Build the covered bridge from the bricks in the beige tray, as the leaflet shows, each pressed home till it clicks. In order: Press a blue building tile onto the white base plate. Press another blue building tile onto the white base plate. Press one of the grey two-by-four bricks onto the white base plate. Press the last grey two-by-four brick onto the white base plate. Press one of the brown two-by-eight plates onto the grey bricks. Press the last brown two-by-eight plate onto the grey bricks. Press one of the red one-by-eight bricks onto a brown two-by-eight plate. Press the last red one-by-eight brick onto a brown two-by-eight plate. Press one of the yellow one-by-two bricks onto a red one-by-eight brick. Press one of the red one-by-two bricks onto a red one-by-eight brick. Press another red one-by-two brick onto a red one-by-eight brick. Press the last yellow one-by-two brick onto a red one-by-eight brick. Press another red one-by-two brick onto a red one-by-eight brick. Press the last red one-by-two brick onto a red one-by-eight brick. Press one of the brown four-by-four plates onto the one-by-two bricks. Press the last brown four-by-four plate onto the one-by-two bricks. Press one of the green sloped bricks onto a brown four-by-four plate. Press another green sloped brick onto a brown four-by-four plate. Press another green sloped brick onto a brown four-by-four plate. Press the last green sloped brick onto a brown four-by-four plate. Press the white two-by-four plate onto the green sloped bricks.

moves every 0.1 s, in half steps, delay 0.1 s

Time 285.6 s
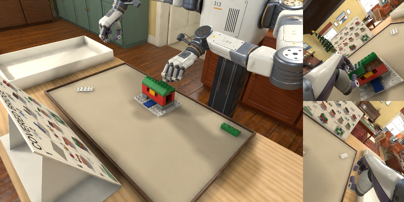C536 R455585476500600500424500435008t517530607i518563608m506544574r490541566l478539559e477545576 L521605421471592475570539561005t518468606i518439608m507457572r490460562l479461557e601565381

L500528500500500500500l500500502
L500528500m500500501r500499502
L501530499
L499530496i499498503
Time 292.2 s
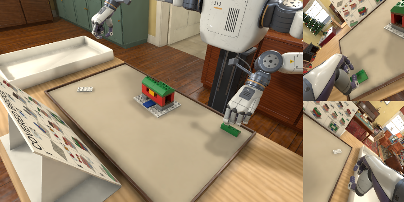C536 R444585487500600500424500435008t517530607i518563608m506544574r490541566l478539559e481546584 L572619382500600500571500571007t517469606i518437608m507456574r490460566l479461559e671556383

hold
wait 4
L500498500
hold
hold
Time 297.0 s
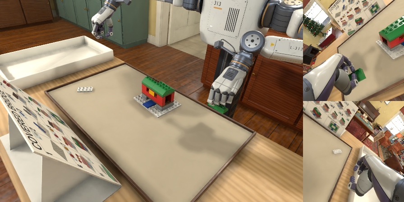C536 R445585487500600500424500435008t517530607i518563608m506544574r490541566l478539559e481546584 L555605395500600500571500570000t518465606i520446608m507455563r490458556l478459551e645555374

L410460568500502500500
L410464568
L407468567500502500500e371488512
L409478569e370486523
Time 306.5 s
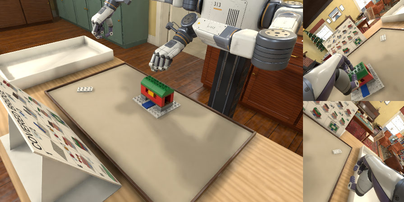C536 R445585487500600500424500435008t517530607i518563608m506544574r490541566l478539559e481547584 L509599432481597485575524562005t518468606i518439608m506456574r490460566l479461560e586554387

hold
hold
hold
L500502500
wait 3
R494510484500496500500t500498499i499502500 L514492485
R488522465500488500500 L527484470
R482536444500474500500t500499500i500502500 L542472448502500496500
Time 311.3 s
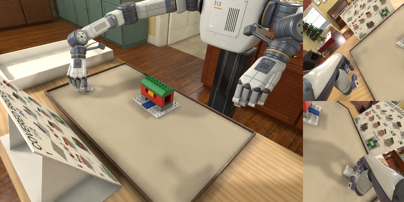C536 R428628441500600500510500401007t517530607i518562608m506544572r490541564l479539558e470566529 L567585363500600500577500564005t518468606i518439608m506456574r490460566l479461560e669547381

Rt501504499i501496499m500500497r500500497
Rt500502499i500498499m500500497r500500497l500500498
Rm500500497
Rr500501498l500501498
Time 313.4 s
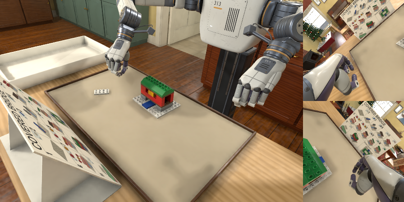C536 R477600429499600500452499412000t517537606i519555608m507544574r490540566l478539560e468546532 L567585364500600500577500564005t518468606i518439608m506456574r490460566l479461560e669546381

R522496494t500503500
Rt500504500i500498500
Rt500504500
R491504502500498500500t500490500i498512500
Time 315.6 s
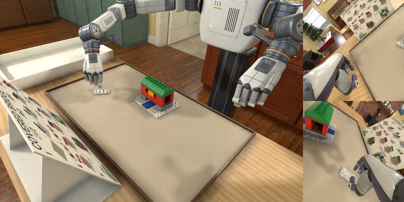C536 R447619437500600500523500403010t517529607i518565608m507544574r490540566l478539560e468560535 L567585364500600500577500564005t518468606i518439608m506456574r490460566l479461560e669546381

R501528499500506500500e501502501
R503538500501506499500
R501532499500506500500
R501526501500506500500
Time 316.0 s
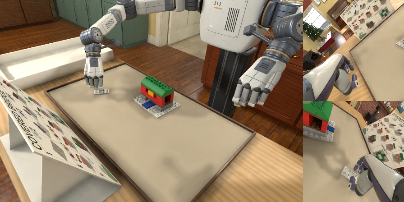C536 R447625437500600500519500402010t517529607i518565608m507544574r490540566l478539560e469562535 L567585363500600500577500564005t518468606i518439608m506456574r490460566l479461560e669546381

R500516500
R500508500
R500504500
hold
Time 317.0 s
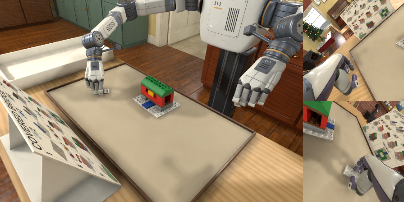C536 R447628437500600500518500402007t517531607i518563608m507544574r490541566l478539559e469563535 L567585364500600500577500564005t518468606i518439608m506456574r490460566l479461560e669546381

Rt501504497i501495497m500500497r500500497
Rm500500497r500500497l501501497
Rt501505498i501495498m500500497r500500497
Rm500500497r500500497l500500498
Rm500500497r500500497l500500498
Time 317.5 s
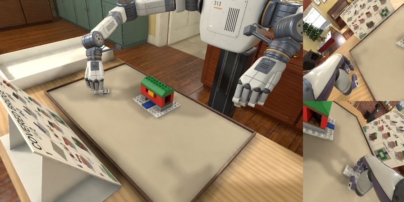C536 R447628437500600500518500402007t517531606i518563608m507544570r490541562l479540556e469563535 L567585364500600500577500564005t518468606i518439608m506456574r490460566l479461560e669546381

Rm500500497r500500497l500500498
hold
R500496500m500500497r500501497l500501498
R500490500
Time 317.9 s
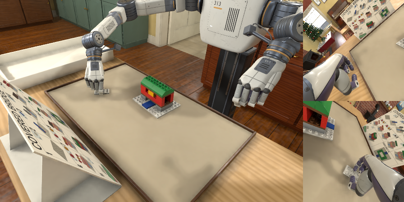C536 R447628437500600500518500402007t517531607i518562608m507544566r491541559l479540554e469563535 L567585364500600500577500564005t518468606i518439608m506456574r490460566l479461560e669546381

R500476500500502500500m500500497l500501498
R501462499500504500500m500501498r499501498l500501498
R513446496500512500500
R533436492500526500500
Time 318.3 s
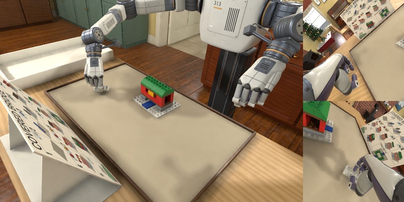C536 R448621437500600500514500401008t517531607i518562608m507545563r490542556l478541551e468559536 L567585363500600500577500564005t518468606i518439608m506456574r490460566l479461560e669546381

R559432485500538500500
R583438479500546500500e495438510
R600442474500550500500e496444496
R605444473500552500500e500452479
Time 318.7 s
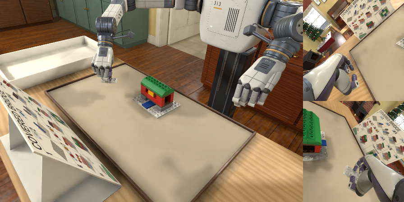C536 R462609433500600500486500401008t517531607i518562608m507545563r490542556l478542551e467549539 L567585364500600500577500564005t518468606i518439608m506456574r490460566l479461560e669546381

R606448471501552499500
R606456471501552499500
R611466470500552500500
R616478471500552500500
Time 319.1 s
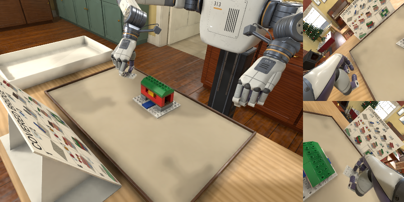C536 R484600428500600500453500412008t517531607i518562608m507545563r490542556l478542551e468543528 L567585364500600500577500564005t518468606i518439608m506456574r490460566l479461560e669546381

R612488472499548499500
R605494473500546500500e530490387
R580504479500536500500e530494405
R556512484501522499500e525502432
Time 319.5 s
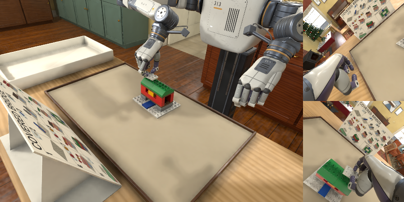C536 R504598423499600499429499430008t517531607i518562608m507545563r490542556l478542551e473541508 L567585363500600500577500564005t518468606i518439608m506456574r490460566l479461560e669545381

R529520493501512499500e513506467
R511514498e508508482
R503508500e502504496
hold
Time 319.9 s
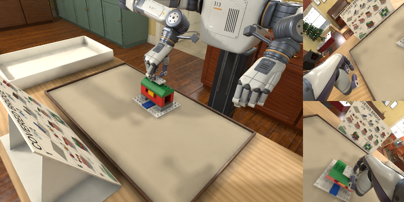C536 R508601422500600500425500434008t517531607i518562608m507545563r490542556l478542551e475543504 L567585363500600500577500564005t518468606i518439608m506456574r490460566l479461560e669546381

R500504500
hold
hold
hold
R500506500
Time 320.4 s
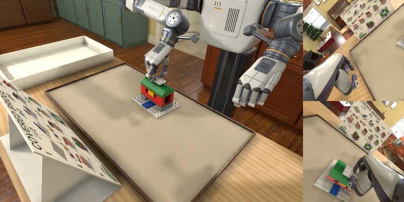C536 R508601422500600500425500434008t517531607i518562608m507545563r490542556l478542551e475543504 L567585363500600500577500564005t518468606i518439608m506456574r490460566l479461560e669546381

R499512499499498499500
R499514499
R499510499
hold
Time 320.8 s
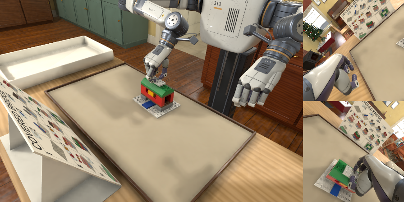C536 R508603422501600499426500433008t518531607i518562608m507545563r490542556l478542551e474544504 L567585364500600500577500564005t518468606i518439608m506456574r490460566l479461560e669546381

R500504500
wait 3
R500514500
R500524500
R500534500
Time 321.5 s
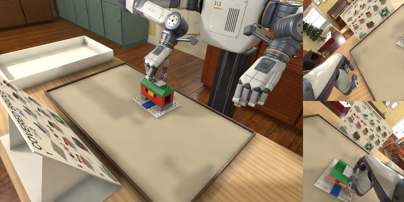C536 R508603422500600499426499433008t517531606i518563607m507545563r490542556l478542551e474545504 L567585364500600500577500564005t518468606i518439608m506456574r490460566l479461560e669546381

R499542499
R499542499
R499544499
hold
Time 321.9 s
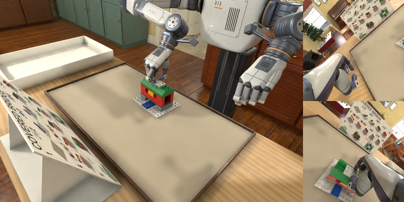C536 R508605422500600497426498433008t517531605i518564606m507545563r490542556l478542551e474546504 L567585364500600499577501564005t518468606i518439608m506456574r490460566l479461560e669546381

R496540498
R496522498
R497504497e500488500
R497500497e500488500
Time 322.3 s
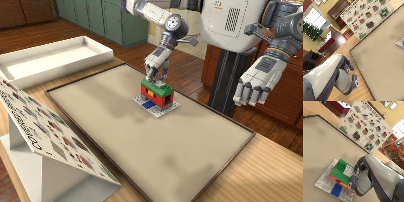C536 R508604422500600499426499433008t517531606i518563607m507545563r490542556l478542551e474545504 L567585364500600500577500564005t518468606i518439608m506456574r490460566l479461560e669546381

R499502499
hold
hold
hold
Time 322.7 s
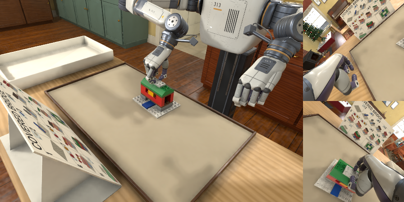C536 R508604421501600499426500433008t517531606i518562607m507545563r490542556l478542551e475544504 L567585364500600500577500564005t518468606i518439608m506456574r490460566l479461560e669547381

R500502500t500503499i500497499
Rt500501500i500499500
R500500500t500498500i500502500
R500496500t500496500i500504500
R500488500t500496500
R500478500m500499503r500499502l500499501
R500466500i500501500m500500506r500499504l501497503
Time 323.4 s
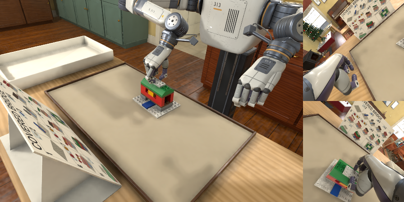C536 R508603421501600499426500433013t517527606i518566608m507545563r490542556l478542551e475543504 L567585364500600500577500564005t518468606i518439608m506456574r490460566l479461560e669547381

R500460500m500500506l501498505
R500468500m500500506r500499506l500499503
R500484500m500499505l500500502
Rr500500504l500500502
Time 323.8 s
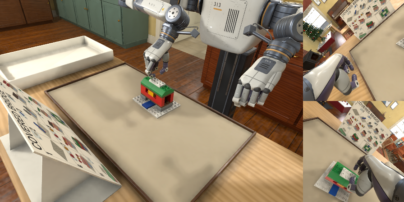C536 R508596421501600499426500433014t517527607i518567608m507544571r490540562l478539556e475541505 L567585364500600500577500564005t518468606i518439608m506456574r490460566l479461560e669547381

Rr500500502
R500500500m500500501r500500502l501500502
Rl501500502
hold
R500490500t499489501i498512500
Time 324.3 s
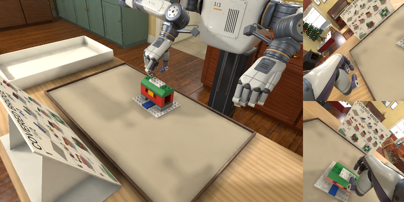C536 R508596421501600499426500433013t517527607i518567608m507543574r490540566l479539559e475540505 L567585364500600500577500564005t518468606i518439608m506456574r490460566l479461560e669547381

R500474500t497485509i497518512l500500501
R493454507t497483513
R483442520e493464531
R468440539t499495504i500503502
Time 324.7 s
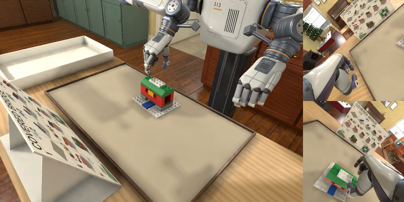C536 R506588423501600499426500433040t514509619i515585619m507543574r490540566l479539560e474536507 L567585363500600500577500564005t518468606i518439608m506456574r490460566l479461560e669547381

R453448558i500502501
R447458567t500499500
R448466565t501499500
R456474553501500501500
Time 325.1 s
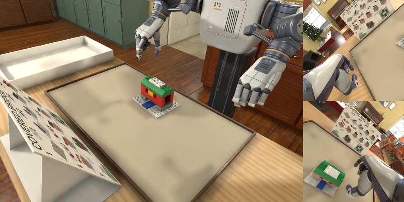C536 R497579435501600499426500433043t515507619i515587620m507543574r490540566l479539560e470533523 L567585364500600500577500564005t518468606i518439608m506456574r490460566l479461560e669547381

R468482539
R479488524
R488494514
hold
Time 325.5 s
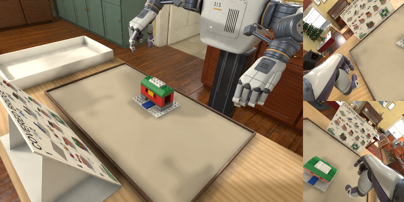C536 R492576441500600500426500433043t515507619i515587620m507543574r490540566l479539560e469533531 L567585364500600500577500564005t518468606i518439608m506456574r490460566l479461560e669547381

hold
R500500500
Re501492501
hold
hold
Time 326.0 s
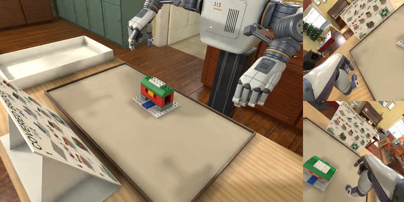C536 R492576441500600500426500433043t515507619i515587620m507543574r490540566l479539560e469532531 L567585363500600500577500564005t518468606i518439608m506456574r490460566l479461560e669547381

hold
hold
hold
hold
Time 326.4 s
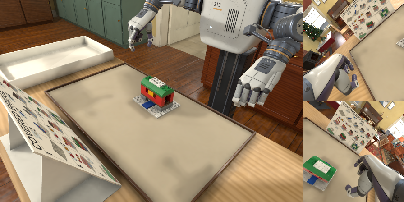C536 R492576441500600500426500433043t515507619i515587620m507543574r490540566l479539560e469532531 L567585363500600500577500564005t518468606i518439608m506456574r490460566l479461560e669547381

hold
hold
hold
hold
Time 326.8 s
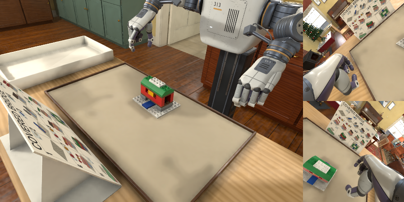C536 R492576441500600500426500433043t515507619i515587620m507543574r490540566l479539560e469532531 L567585364500600500577500564005t518468606i518439608m506456574r490460566l479461560e669547381

done
